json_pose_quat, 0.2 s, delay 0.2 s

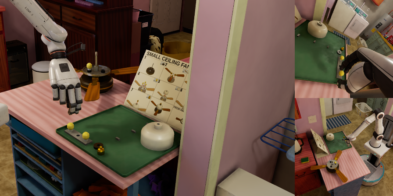R 335 -287 99, 1 1 -100, -64 -77 -1, 33, tips 21 39 177, 34 94 178, 9 94 178, -14 57 94, -30 55 85. Base. Camera -763 -1047 765, 84 33 -42, 39 -92 6
{"arm": {"position": [0.335, -0.287, 0.099], "rotation": [0.006, -0.941, 0.338, -0.005], "gripper": 0.033, "thumb": [0.021, 0.039, 0.177], "index": [0.034, 0.094, 0.178], "middle": [0.009, 0.094, 0.178], "ring": [-0.014, 0.057, 0.094], "little": [-0.030, 0.055, 0.085]}, "base": [0.000, 0.000, 0.000]}

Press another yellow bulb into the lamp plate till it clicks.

{"arm": {"position": [0.294, -0.303, 0.091], "rotation": [0.003, -0.943, 0.334, -0.002]}}
